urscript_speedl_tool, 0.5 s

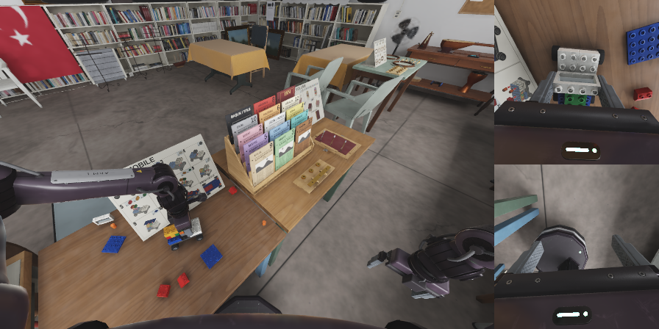R 449 612 103, 0 100 0, 77 0 -63, 110. L -236 644 286, -1 100 0, 38 0 -92, 63. Base. Head 0 46. Camera 716, 0 72 70, 100 0 0

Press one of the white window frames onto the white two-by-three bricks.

speedl(in_tool([0.000, 0.000, 0.000, 0.00, 0.00, 0.00]), a=5) # right
rq_move(0) # right
speedl(in_tool([-0.001, 0.000, 0.001, 0.00, 0.00, 0.00]), a=5) # left
rq_move(132) # left
set_base([0.000, 0.000, 0.000])
set_head([0.00, 0.00])
